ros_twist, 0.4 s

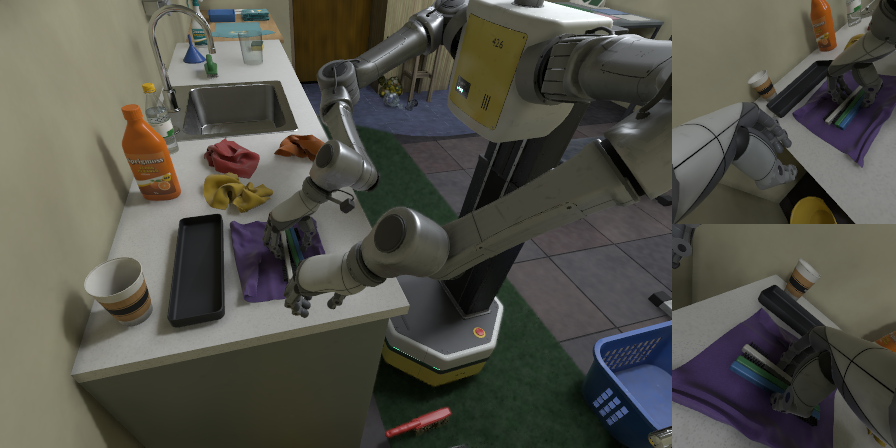R 654 199 935, 0 0 -100, 100 1 0, 36, tips 14 23 134, 25 75 136, 6 75 135, -11 73 131. L 638 398 1002, 1 -12 -99, -93 36 -6, 27, tips 15 -29 134, 25 -72 135, 7 -73 135, -12 -73 131. Base. Camera 727 755 1505, -23 -72 -66, -96 28 3

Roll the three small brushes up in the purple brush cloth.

right_twist: {linear: {x: 0.000, y: 0.000, z: 0.000}, angular: {x: 0.00, y: 0.00, z: 0.00}}
right_gripper: {position: 0.035}
right_thumb: {thumb_x: -0.002, thumb_y: -0.029, thumb_z: 0.003}
right_index: {index_x: -0.001, index_y: 0.021, index_z: 0.005}
right_middle: {middle_x: 0.000, middle_y: 0.007, middle_z: 0.002}
right_ring: {ring_x: 0.000, ring_y: 0.009, ring_z: 0.001}
left_twist: {linear: {x: 0.000, y: 0.000, z: 0.000}, angular: {x: 0.00, y: 0.00, z: 0.00}}
left_gripper: {position: 0.027}
left_thumb: {thumb_x: 0.000, thumb_y: 0.000, thumb_z: 0.000}
left_index: {index_x: 0.000, index_y: 0.000, index_z: 0.000}
left_middle: {middle_x: 0.000, middle_y: 0.000, middle_z: 0.000}
left_ring: {ring_x: 0.000, ring_y: 0.000, ring_z: 0.000}
cmd_vel: {linear: {x: 0.000, y: 0.000}, angular: {z: 0.000}}
